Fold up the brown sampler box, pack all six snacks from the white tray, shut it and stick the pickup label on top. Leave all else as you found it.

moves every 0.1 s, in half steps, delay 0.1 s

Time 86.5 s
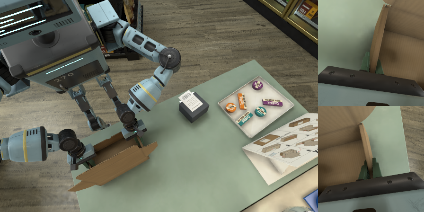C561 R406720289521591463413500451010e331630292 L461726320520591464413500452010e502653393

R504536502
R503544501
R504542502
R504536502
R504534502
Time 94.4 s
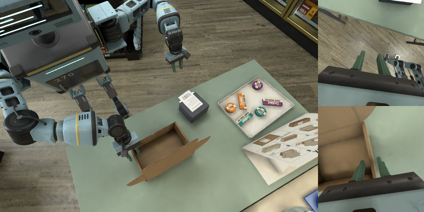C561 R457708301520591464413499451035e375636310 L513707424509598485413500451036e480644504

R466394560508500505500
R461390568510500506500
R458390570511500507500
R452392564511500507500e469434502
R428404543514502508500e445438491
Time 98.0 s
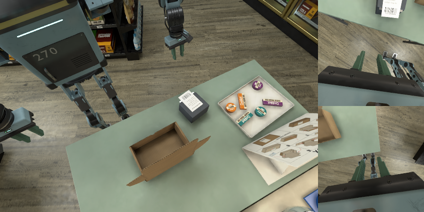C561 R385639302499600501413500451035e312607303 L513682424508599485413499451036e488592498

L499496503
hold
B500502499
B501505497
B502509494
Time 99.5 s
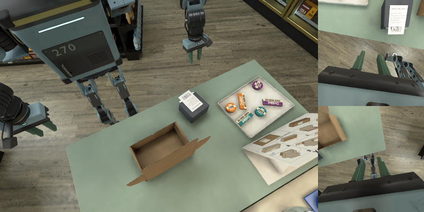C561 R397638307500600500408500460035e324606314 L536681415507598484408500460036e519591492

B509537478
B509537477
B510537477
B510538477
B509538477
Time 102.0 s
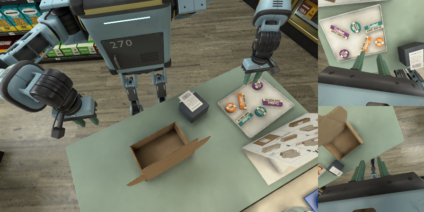C561 R432638313500600500401500487035e364606341 L595681379502598483401500487036e600591457

L555532498500458500500
L580548494500438500500
L598558493500424500500
L608564494500416500500
L611566494499414498500
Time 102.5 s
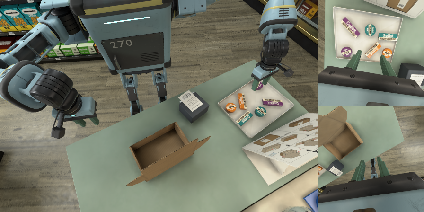C561 R432638313500600500401500487035e364606341 L612691378509599486416500446055e603597452

L609564495499416498500
L601560498499420498500
L581548498499436498500
L559536497499454498500
L531518498499476498500
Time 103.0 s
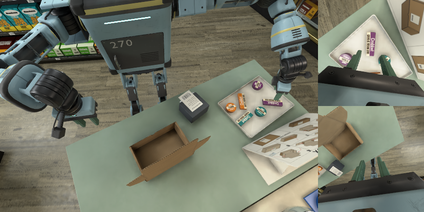C561 R432638313500600500401500487035e364606341 L639707377516599496475500403055e606612440

hold
hold
L500498500500500500500
L500500500
L499506498
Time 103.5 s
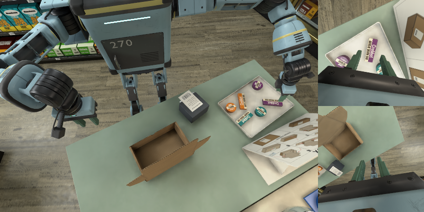C561 R432638313500600500401500487035e364606341 L643710377517599497485500401055e606614438

L499530498
L501552497500498500500
L501560497
L501554497
L500548500
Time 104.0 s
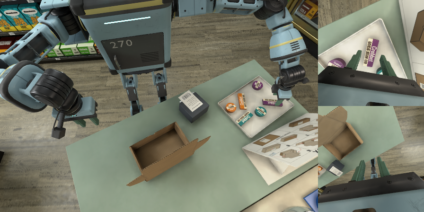C561 R432638313500600500401500487035e364606341 L643720376517599497486500401055e606620435

L500538500
L500520500
hold
hold
L500500500
L500500500500500500478
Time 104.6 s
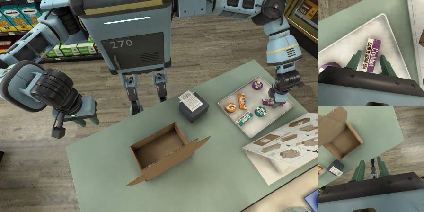C561 R432638313500600500401500487035e364606341 L643727376517599497486500401055e605625432

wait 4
L500500500500500500496
hold
hold
L500474500
L496448498
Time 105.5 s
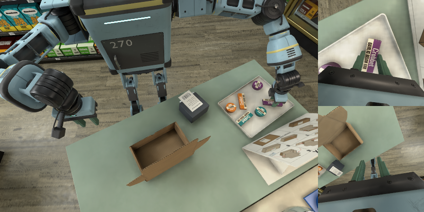C561 R432638313500600500401500487035e364606341 L643727376517599497486500401035e605625432

L468438486500506500500
L435444473500510500500
L407454462502514499500
L392466455500516500500
L383474453501518502500
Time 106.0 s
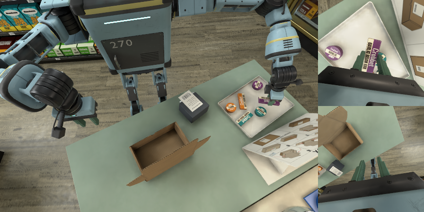C561 R432638313500600500401500487035e364606341 L627712369517598496478500403035e606617436

L381474450501518502500
L382472451500518500500
L382472451500518500500
L382474451500518500500e495530456
L384472450500518500500e492532444
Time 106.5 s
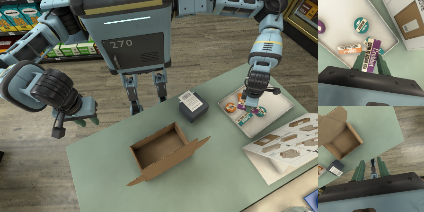C561 R432638313500600500401500487035e364606341 L595704356516598493461500408035e605621431

L381470450500518500500
L381474452501518502500
L382472451498518501500
L383474453500518500500
L382474451501518502500
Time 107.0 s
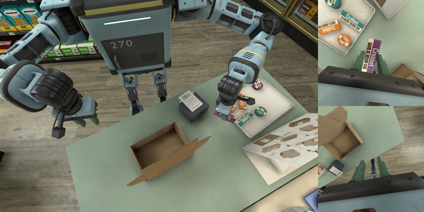C561 R432637313500600500401500487035e364606340 L562696343515598490446500416035e601632413

L383474449501518502500
L383478449500518500500
L383482449500518500500
L384492446500518500500
L384502443498520501500
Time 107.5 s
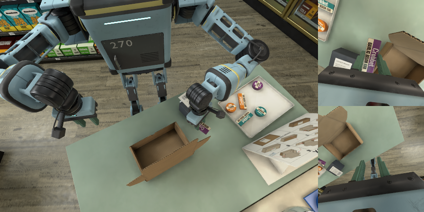C561 R432638313500600500401500487035e364606340 L530690329513599488432500427035e585642387

L384512439498520501500
L386520438498518501500
L388526437498518501500
L390526437500518500500
L392526436500518500500
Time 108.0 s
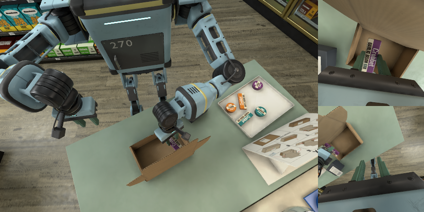C561 R432638313500600500401500487035e364606340 L498695312511599486420500440035e559645366

L396526439498518501500
L417522452498514501500
L442516465498510501500
L470508481
hold
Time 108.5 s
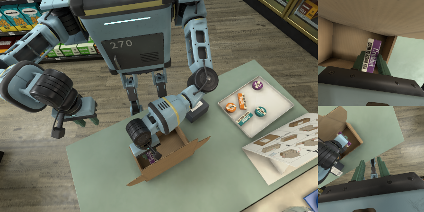C561 R432638313500600500401500487035e364606340 L476700299509598485413501451035e532644356

hold
hold
hold
hold
L501528502
L504558502
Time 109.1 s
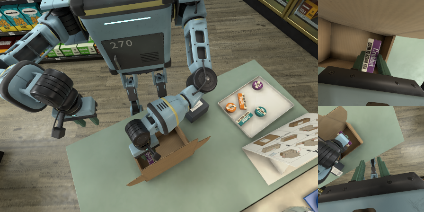C561 R432638313500600500401500487035e364606340 L475700299509598485413500451035e531643356

L502578503
L500582500
L500578500
L500564500
L500548500
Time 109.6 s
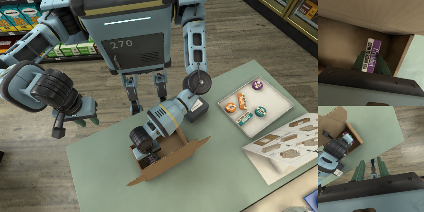C561 R432638313500600500401500487035e364606340 L476720299509598485413500451035e527651359

L501532502e486516511
L501516502
hold
hold
hold
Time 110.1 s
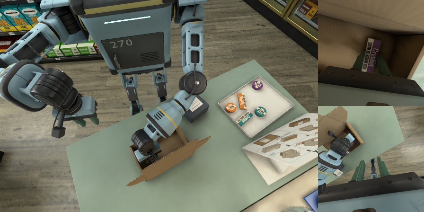C561 R432638313500600500401500487035e364606341 L476727299509598484413500451035e524654361

L500500500
hold
hold
hold
hold
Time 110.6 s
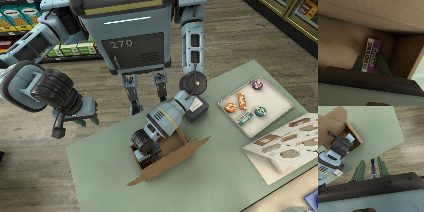C561 R432638313500600500401500487035e364606341 L476727299509598484413500451035e524654361

hold
hold
hold
L500500500500500500510
L500500500500500500509
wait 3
L500482500
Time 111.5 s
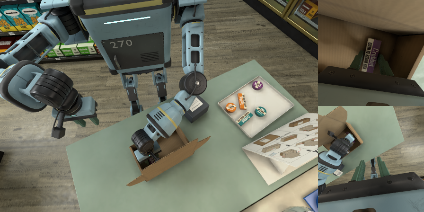C561 R432638313500600500401500487035e364606341 L476727299509598485413500451044e524654361

L498454501
L500424500
L504404502
L529408518501488502500
L567428542501472502500
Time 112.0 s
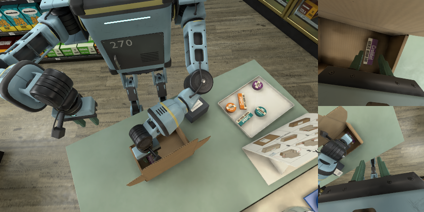C561 R432637313500600500401500487035e364606341 L476711300509598484413500451044e530648359

L596448559502460499500e603504527
L610462567502454499500e605512540
L615472571502450499500
L618474572502450499500
L619478571502450499500e605484558
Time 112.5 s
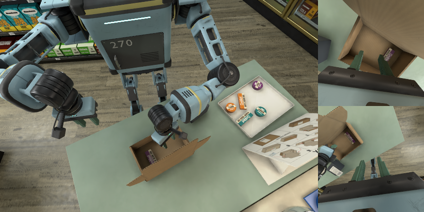C561 R432638313500600500401500487035e364606341 L501697315513598488436499423044e557648366

L622486567502448499500e602474565
L624498563502448499500
L625508558502450499500
L628518550500450500500
L627524545500450500500
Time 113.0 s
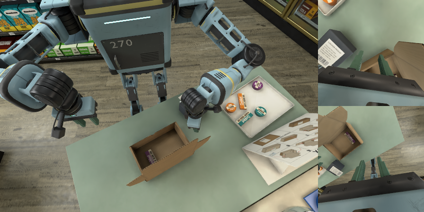C561 R432638313500600500401500487035e364606341 L534694332517598496478500402044e583643386

L626530543502452499500
L627530541502452499500
L627530541500452500500
L627530541500452500500
L625530542500452500500
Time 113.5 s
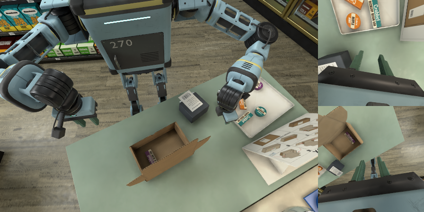C561 R432638313500600500401500487035e364606341 L569702344517598504525500403044e598637408

L621528539500454500500
L604524533500460500500
L580518524499470498500
L549510515499482498500
L517504506500492500500
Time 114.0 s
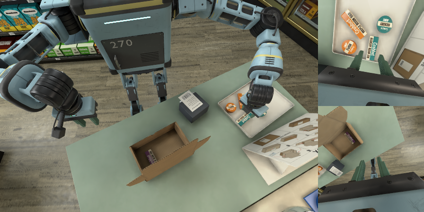C561 R432638313500600500401500487035e364606341 L599709354514598511561500420044e603631421

hold
L500500500
L500500500500500500511
L496518498
L494546494500502500500
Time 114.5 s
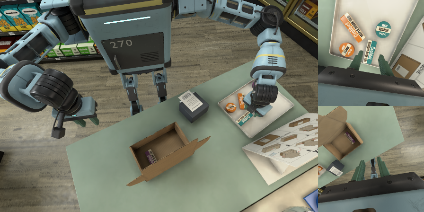C561 R432638313500600500401500487035e364606341 L601710354513598511563500423053e603630421

L491560493500504500500
L494556494
L498550497
L498544501
L500528500
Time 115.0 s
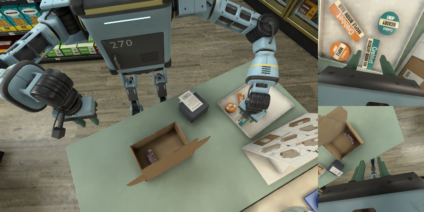C561 R432638313500600500401500487035e364606341 L600723353513598511562500422055e600638417

L500512500
hold
hold
hold
hold
L500500500500500500477
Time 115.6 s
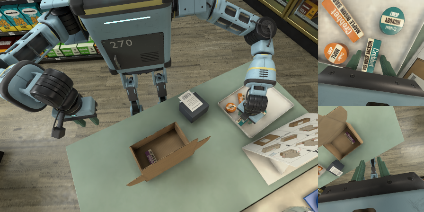C561 R432638313500600500401500487035e364606341 L600727353513599511562500422055e599639417

hold
hold
hold
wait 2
L500474500
L496448498500502500500
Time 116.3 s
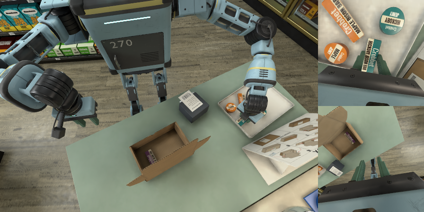C561 R432638313500600500401500487035e364606341 L600727353513599511562500422036e599639417

L473434490500512500500
L444436484500524500500
L417442475500536500500
L398452470502544499500
L387456467502548499500
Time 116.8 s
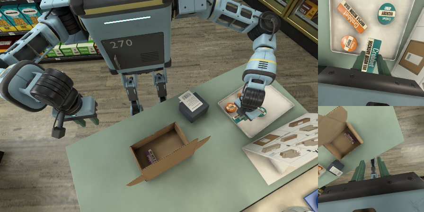C561 R432638313500600500401500487035e364606341 L589711350515599508548499412036e601635417

L386456466500548500500
L386454466501548502500
L387456467501548502500
L389456466500548500500
L385458464500548500500
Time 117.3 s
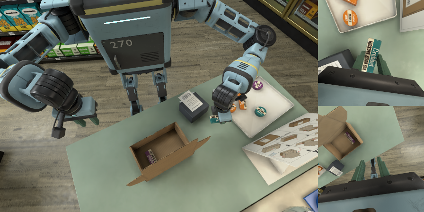C561 R432638313500600500401500487035e364606341 L557699341517599500503500400036e595640402

L385468459500550500500
L384480455500552500500
L385492448501552502500
L388504441501552502500
L390518437500552500500
